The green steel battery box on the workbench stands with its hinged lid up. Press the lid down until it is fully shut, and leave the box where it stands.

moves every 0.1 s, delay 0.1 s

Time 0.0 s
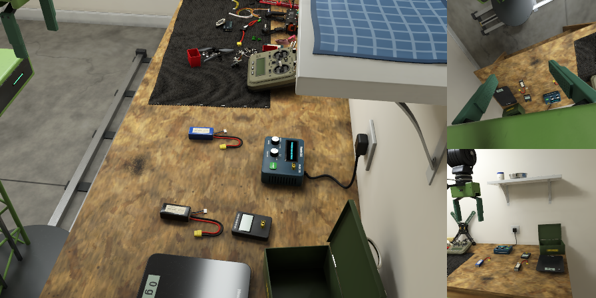C542 R404616459500600500526500597104e334463479

hold
R510502495500503499500
R525505487499506497500
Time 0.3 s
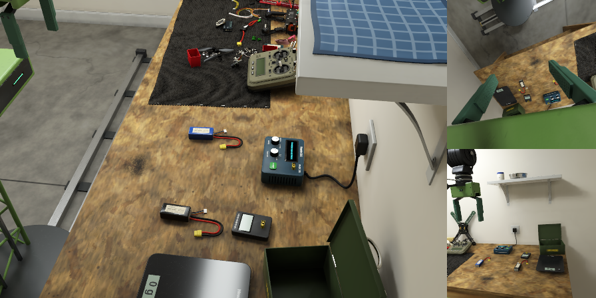C542 R406616459500600500527500596104e335463478

R540508479499509496500
R546509475499512495500
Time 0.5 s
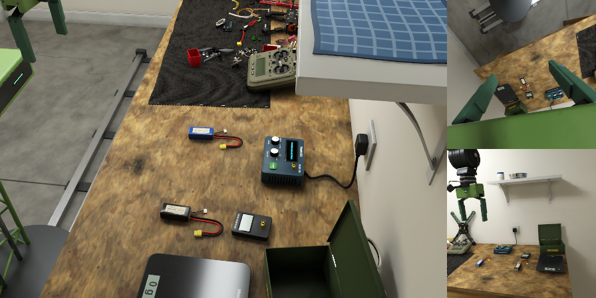C542 R414618454503600499533500594104e343464476

R549509474499513494500
R550508474498513493500
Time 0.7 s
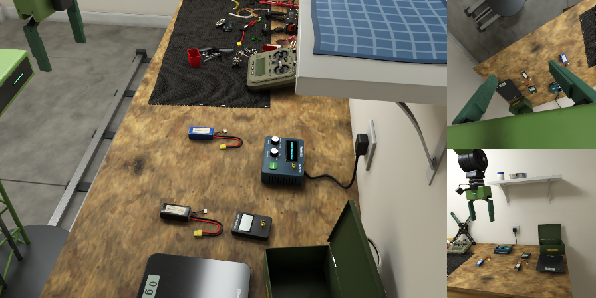C542 R424620449507600498542499591104e352465472

R551507473498513492500
R551507473499513492492
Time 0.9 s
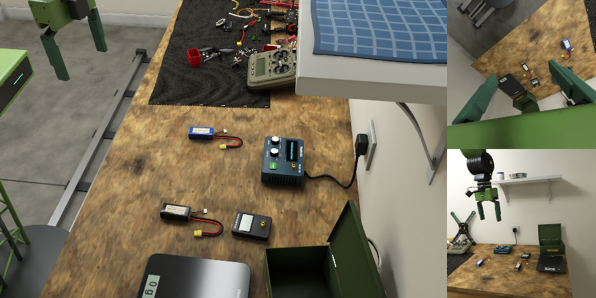C542 R435621443511599496551498586104e360467469

R551507473499514492500
R551507473499514492486
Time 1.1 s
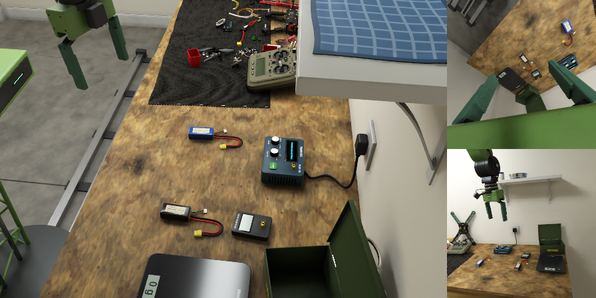C542 R446623437516599494559495581096e368469465

R551506473499513491500
R551505473500513491492
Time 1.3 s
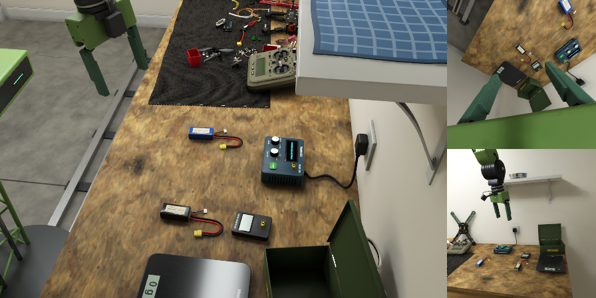C542 R456624432521597492566492574089e376472462

R551506473500514491500
R551506473500514490493
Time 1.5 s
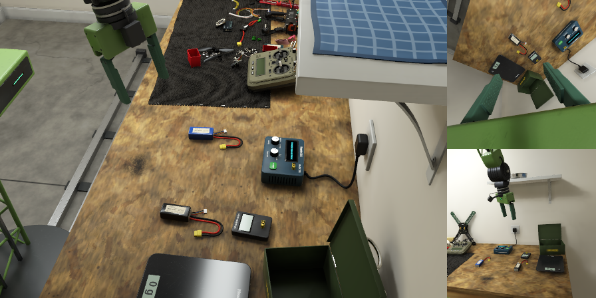C542 R467625426526596490573487567081e383475459

R551506473500513490500
R551506473501513490493
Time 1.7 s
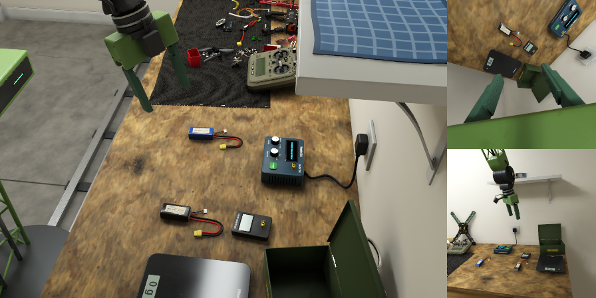C542 R478627420531594488578482560075e390478455

R551507473501513490500
R551508473501512490492
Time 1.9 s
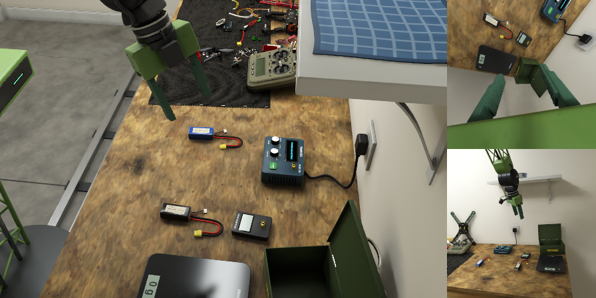C542 R489628414536592485582476552068e397482452

R550508473502512490500
R550508473502512490493
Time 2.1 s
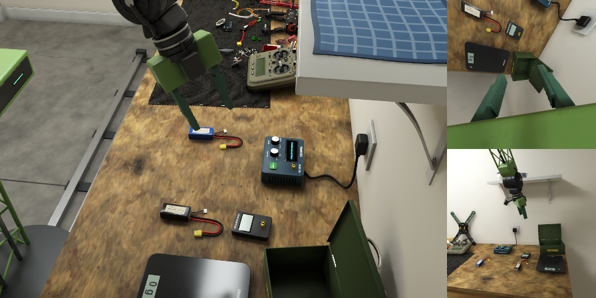C542 R500630409541590483584469544061e404486448

R550509474502512491500
R551510475502511491495
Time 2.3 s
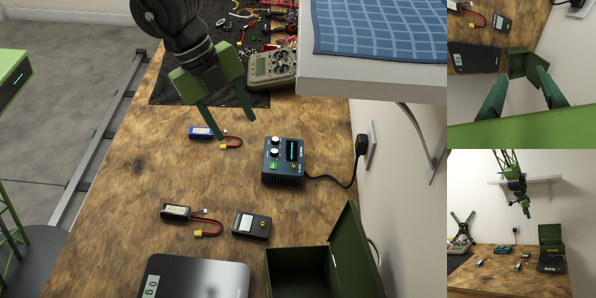C542 R510632403545587481586463536054e411491445

R550511474503510490500
R549512474503510490500
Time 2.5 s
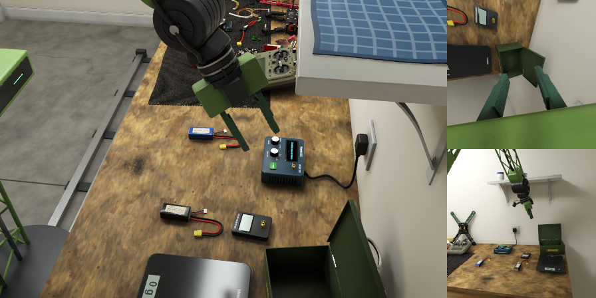C542 R521635398549585479586457528049e418496442

R549514474503510491500
R549515475503510492500
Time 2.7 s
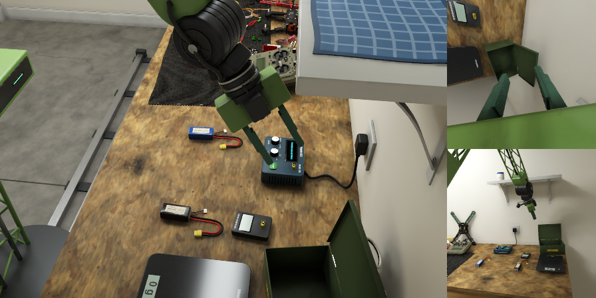C542 R531637392553582478585451521049e424502438

R547516476503509493500
R545517477503508495500
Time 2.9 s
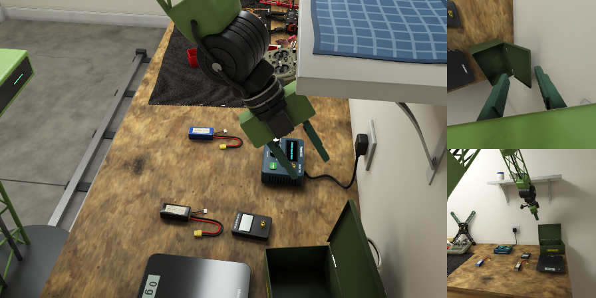C542 R541641387555580476584447514049e431509435

R539516480503507497500
R531514485503505498500
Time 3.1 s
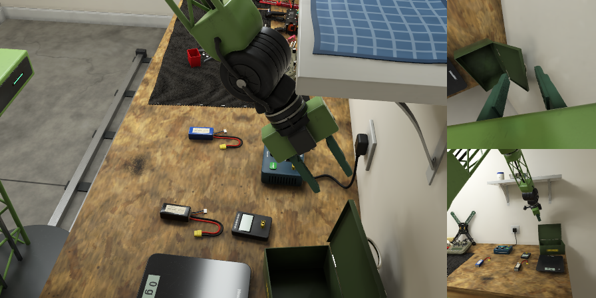C542 R550645382555580476583445508049e437515432

R518507491502503498500
R508503496
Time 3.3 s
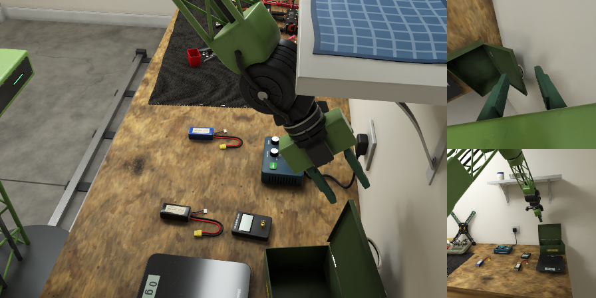C542 R554647380556580476583444505049e441519430

hold
hold
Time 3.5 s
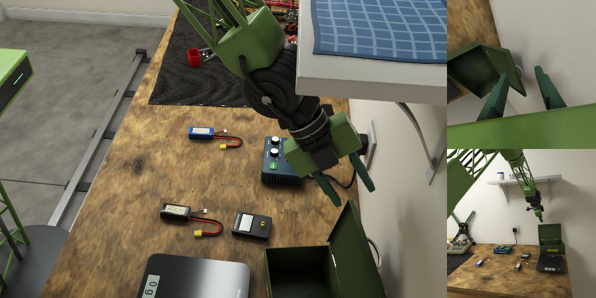C542 R555647380556579476582443505049e441519430

hold
R500502500
R499511499
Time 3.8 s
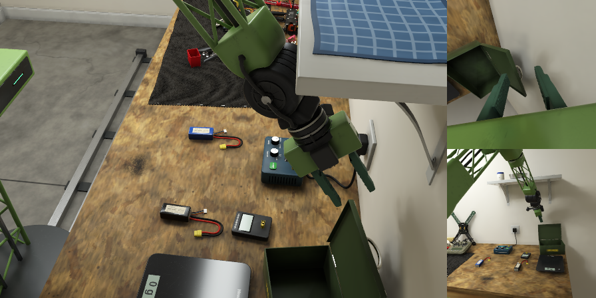C542 R555647380556579476582443505049e441519430

R500523499500501500500
R502530498
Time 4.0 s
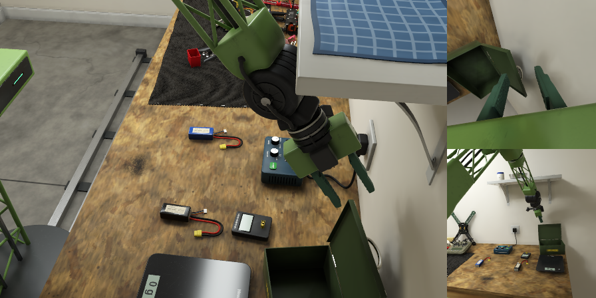C542 R555650380556579476582443505049e443522429

R505530499
R506526499
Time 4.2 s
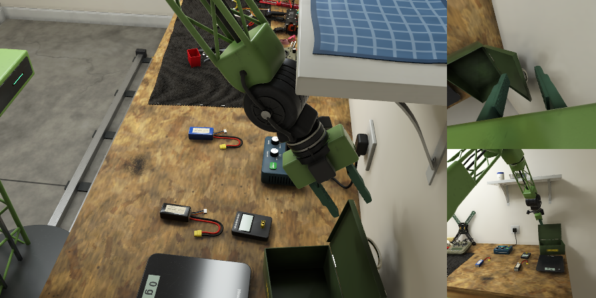C542 R555657379556579475582443504049e446526428

R506522500500500500500
R503516500
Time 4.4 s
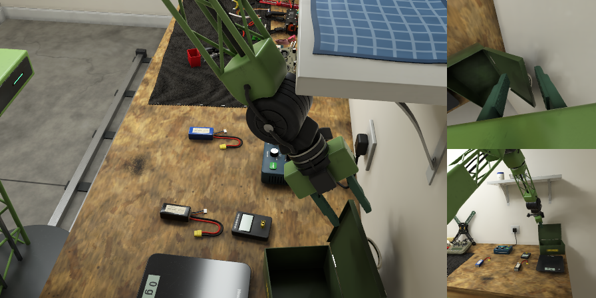C542 R557662379556579475582443504049e449529427

R497511500500500500497
R490505500
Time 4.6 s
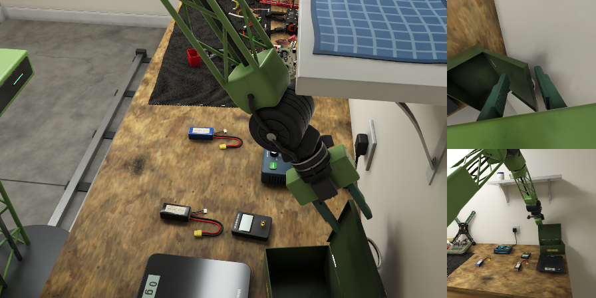C542 R557665379556579476582443504049e449530426

R483500499500500501491
R476499498
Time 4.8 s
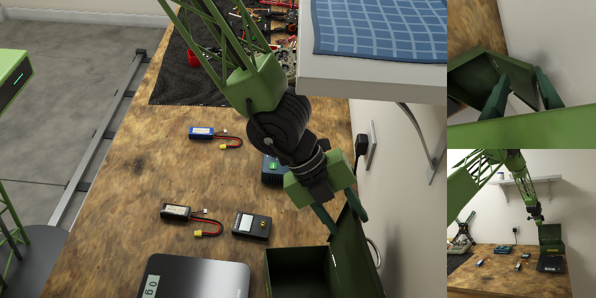C542 R554666379556579475582443504044e448529426

R470501498500500502494
R466504499500500503500
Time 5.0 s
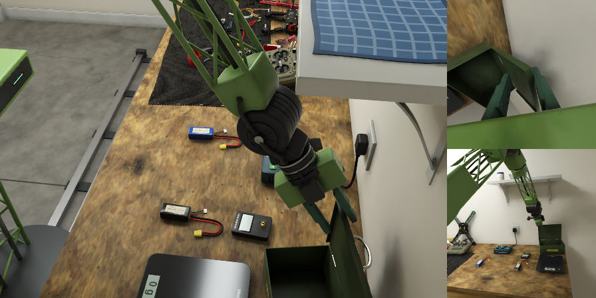C542 R549666379555580475583444504038e445526425

R465508498500500504500
R466514498500500504500
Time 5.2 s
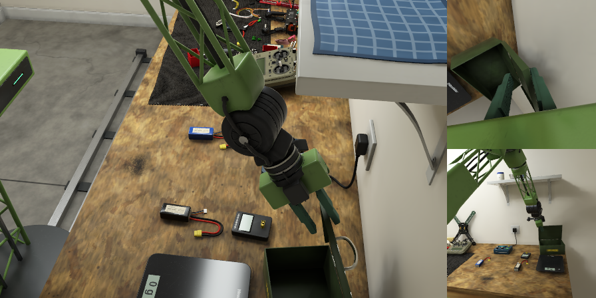C542 R541667379553581475584446504034e443524425

R469521498500500504500
R476526499500500504500
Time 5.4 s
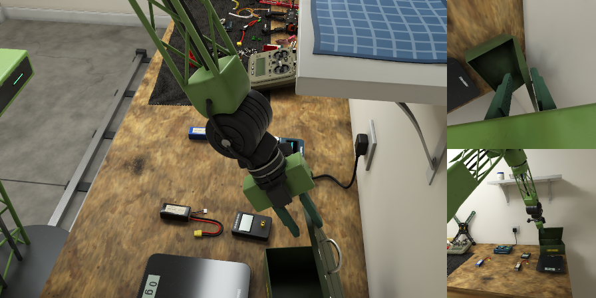C542 R534670378551582475586448504034e442524423

R482528499500500503500
R487526499500500502500
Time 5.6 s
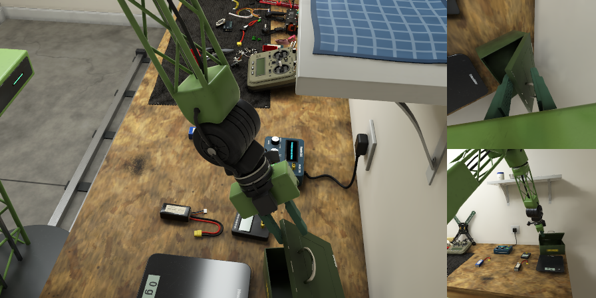C542 R529676378549584475587451504034e443526421

R490522499501500502500
R490518499
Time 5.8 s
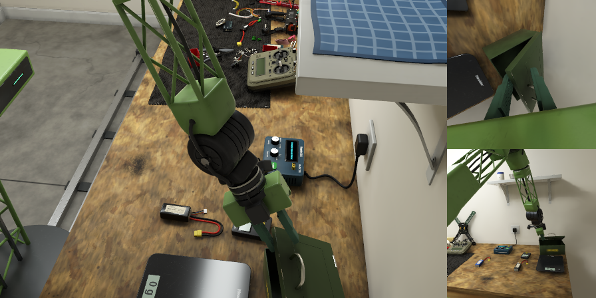C542 R527681378548584475587452504034e445529420

R489515499500500501500
R489513500
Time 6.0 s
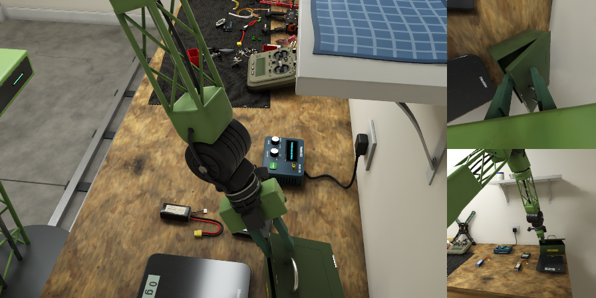C542 R525685378547585476588452504034e446530418

R490513500
R493514499
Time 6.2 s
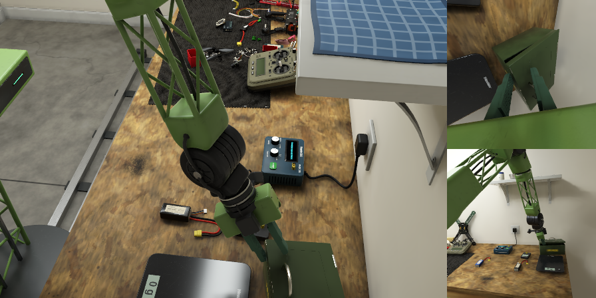C542 R522688378547585475588453504034e446532417

R497515500
R499514501
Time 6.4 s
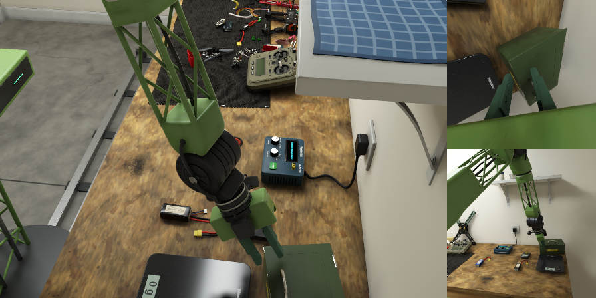C542 R521691377547585475588453504034e447534416

R500511500
R499507500500500501500
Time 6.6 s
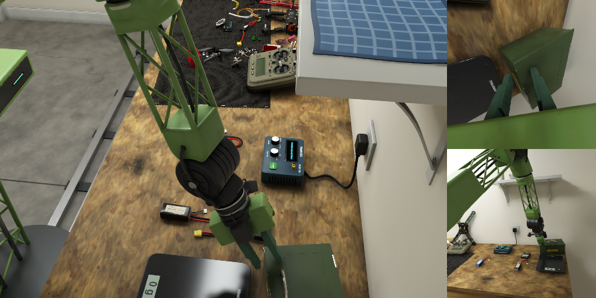C542 R521693377547585475588452504035e448535416

hold
hold
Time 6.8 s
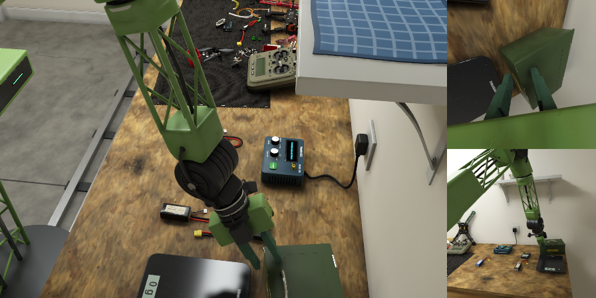C542 R521693377547585475588452504035e448535416

R496493501
R492477504500500502515
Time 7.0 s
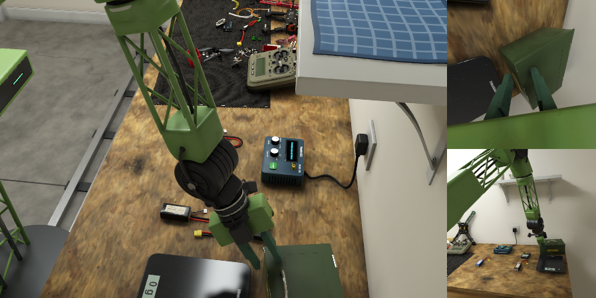C542 R521693378547585475588452504035e447534416

R486461508
R480454511500500500540
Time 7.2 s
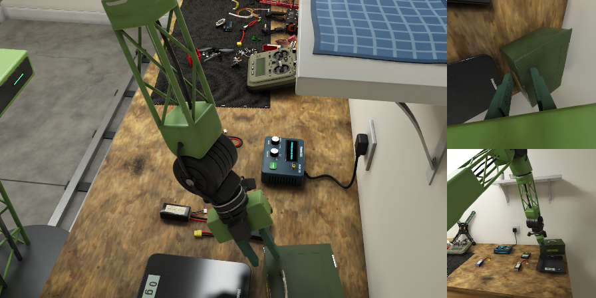C542 R519687379547585475588453504037e443527419

R474456513500500501534
R469459515500500501540
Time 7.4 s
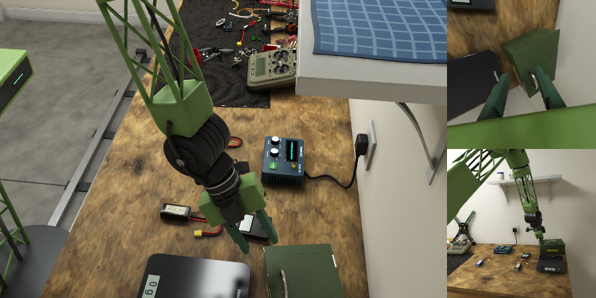C542 R514677381547585475588453504063e436518422

R467463518500500500531
R467468518500500500520
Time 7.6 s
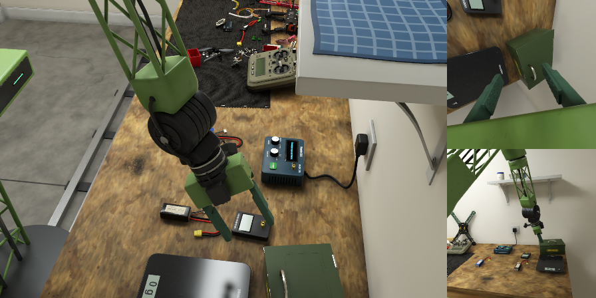C542 R507669385546585475588453504091e429510426

R471475516
R477483512
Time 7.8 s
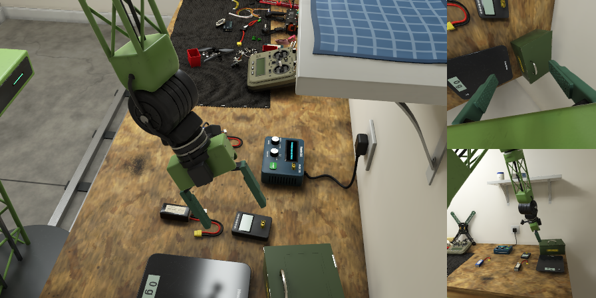C542 R500662388547585475588453504104e423504429

R488492506
R496497502
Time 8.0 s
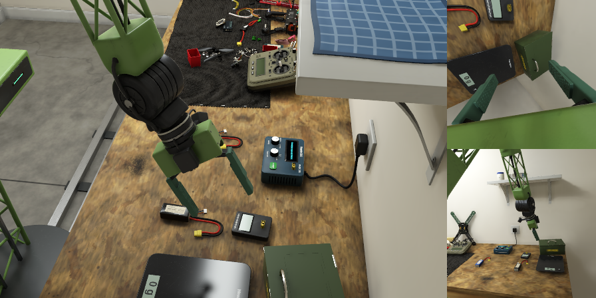C542 R496659391547585475588453504104e420501431

hold
hold
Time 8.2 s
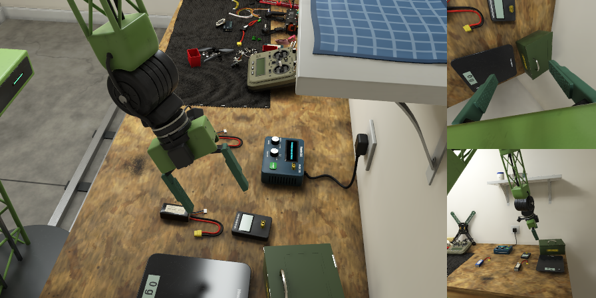C542 R495658391546585475588453504104e420501431

hold
hold
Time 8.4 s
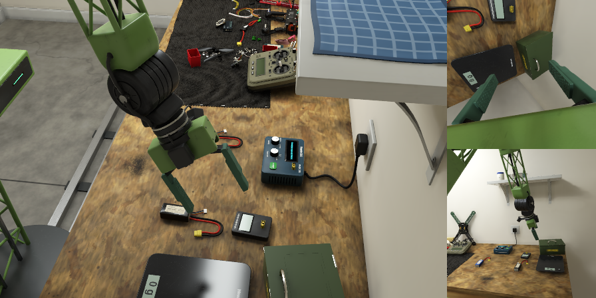C542 R495658391546585475588453504104e420501431

hold
hold
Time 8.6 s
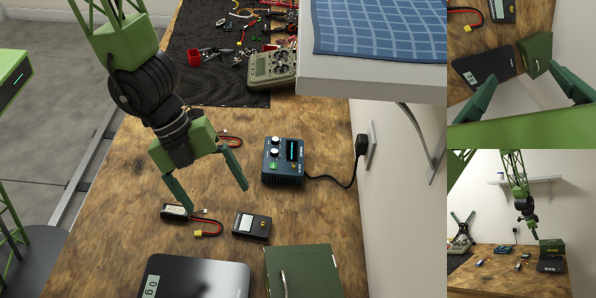C542 R495659391546585475588453504104e420501431

hold
hold
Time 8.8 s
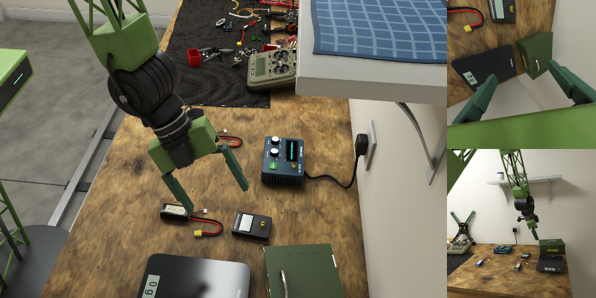C542 R495659391546585475588453504104e420501431

hold
hold
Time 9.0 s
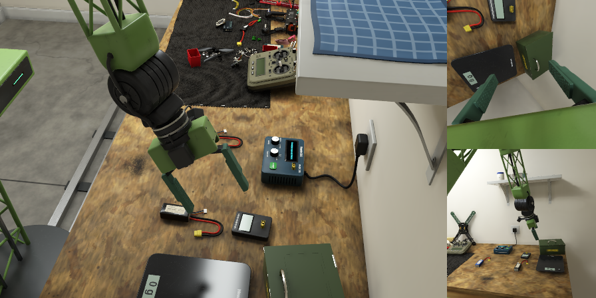C542 R495659391546585475588453504104e420501431

done
